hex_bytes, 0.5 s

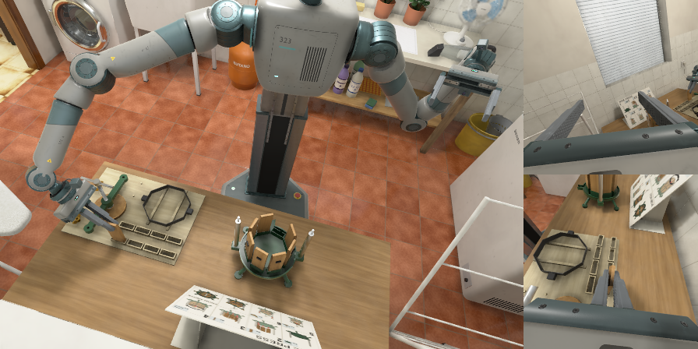R -397 1017 509, 62 77 -16, -25 0 -97, 11. L 603 542 678, -54 7 -84, -82 16 55, 128. Base. Camera 1148, 8 80 60, 99 -11 0

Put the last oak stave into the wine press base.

B837D75B97DA7FC836FFF800800800800800800000800800800
